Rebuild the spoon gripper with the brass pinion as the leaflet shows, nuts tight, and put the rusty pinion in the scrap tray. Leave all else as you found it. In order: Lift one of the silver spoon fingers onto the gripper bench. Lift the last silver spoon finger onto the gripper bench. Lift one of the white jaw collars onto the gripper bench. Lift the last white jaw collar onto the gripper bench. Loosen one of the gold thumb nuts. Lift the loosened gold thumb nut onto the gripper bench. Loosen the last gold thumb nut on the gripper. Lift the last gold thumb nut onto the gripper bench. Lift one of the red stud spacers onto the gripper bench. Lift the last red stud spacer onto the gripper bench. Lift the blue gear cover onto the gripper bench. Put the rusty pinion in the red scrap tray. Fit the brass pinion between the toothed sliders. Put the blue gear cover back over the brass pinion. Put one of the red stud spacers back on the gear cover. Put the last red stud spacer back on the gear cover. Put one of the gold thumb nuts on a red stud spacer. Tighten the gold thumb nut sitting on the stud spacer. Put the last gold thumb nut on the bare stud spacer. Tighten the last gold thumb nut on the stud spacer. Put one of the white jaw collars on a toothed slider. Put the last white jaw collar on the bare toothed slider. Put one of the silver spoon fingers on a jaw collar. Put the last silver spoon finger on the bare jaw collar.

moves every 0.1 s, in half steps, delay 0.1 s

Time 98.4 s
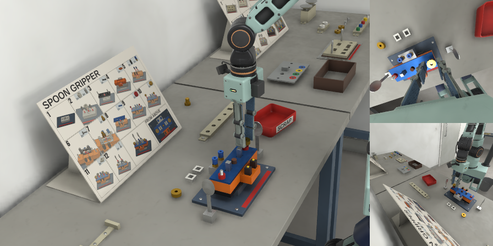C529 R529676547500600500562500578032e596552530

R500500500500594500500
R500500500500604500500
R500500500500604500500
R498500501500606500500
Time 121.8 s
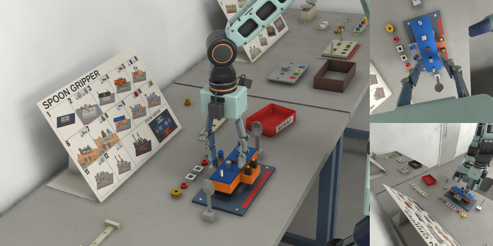C529 R515676522500600500588500452068e585555523

R502528499
R502522499
R500512500
hold
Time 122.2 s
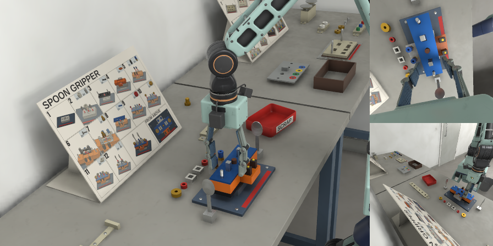C529 R515682522500600500588500452068e583556524

hold
hold
R500500500500500500478
hold
hold
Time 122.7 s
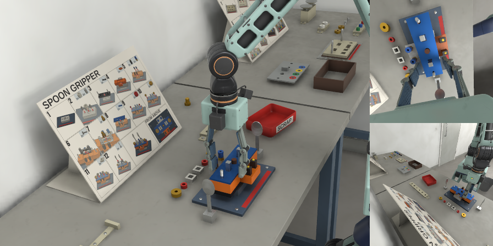C529 R515682522500600500588500452061e583556524

hold
hold
hold
hold
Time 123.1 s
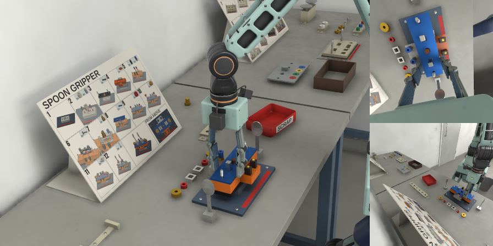C529 R515682522500600500588500452055e583556524

hold
R500490500
R500478500
R500472500
R499472498
